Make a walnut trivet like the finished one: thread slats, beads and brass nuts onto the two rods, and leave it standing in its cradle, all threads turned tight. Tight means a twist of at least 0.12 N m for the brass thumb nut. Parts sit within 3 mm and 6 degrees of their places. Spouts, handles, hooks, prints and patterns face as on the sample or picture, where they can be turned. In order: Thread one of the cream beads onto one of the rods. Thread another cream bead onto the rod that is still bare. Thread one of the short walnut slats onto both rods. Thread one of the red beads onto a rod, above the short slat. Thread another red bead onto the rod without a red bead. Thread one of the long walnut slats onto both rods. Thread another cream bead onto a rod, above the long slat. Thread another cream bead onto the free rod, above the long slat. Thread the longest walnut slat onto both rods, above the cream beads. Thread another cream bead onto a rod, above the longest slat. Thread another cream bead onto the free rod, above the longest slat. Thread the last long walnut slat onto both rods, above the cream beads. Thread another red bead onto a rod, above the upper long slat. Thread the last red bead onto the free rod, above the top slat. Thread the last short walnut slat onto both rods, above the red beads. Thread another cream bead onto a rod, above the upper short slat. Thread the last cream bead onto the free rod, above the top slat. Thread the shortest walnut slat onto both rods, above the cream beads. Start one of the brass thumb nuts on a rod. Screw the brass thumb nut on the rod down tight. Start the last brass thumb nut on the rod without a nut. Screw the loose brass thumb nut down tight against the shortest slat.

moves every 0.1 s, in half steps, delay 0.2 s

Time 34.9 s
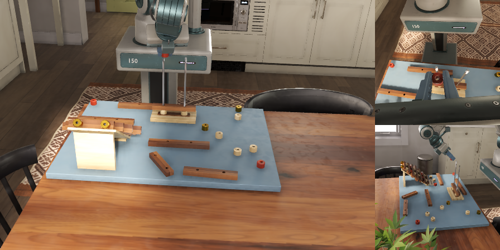C528 R486599540490570570599499514019e500511577

hold
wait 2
R498502517
R497502528502500499500
R496502537
R497504534
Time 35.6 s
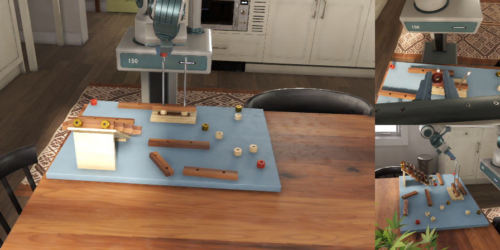C528 R485599541491571570599500513019e500510578

R498510523
R499514511
R500516503
R500518503
R498524504
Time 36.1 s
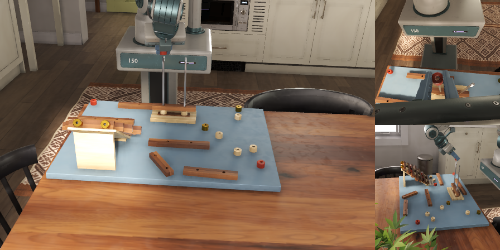C528 R485601547491570570599499513019e499507580

R500536503
R500556503
R500576503e518554452
R501594502e520566445
R501602502e517572442
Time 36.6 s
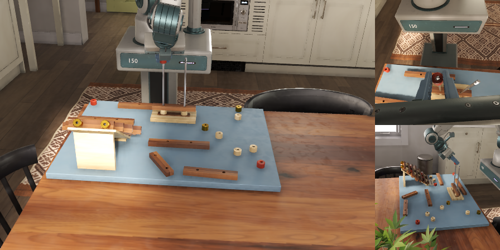C528 R484609547491570571599499513019e500511577

R500602503e513574443
R498596501
R501580502
R501562502
R500540503
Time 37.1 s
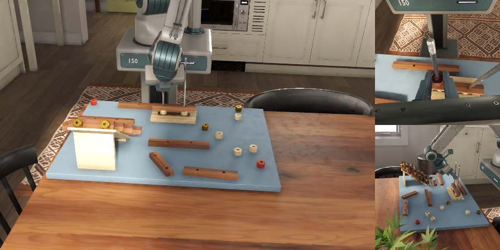C528 R484633547491570571599499513019e505525566

R500526503
hold
R500506503
hold
hold
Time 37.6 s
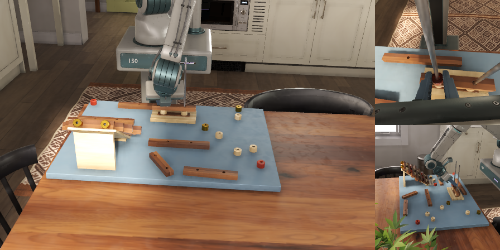C528 R485643547491570571599499513019e505531562

R500502503498500501519
hold
hold
hold
R499496498
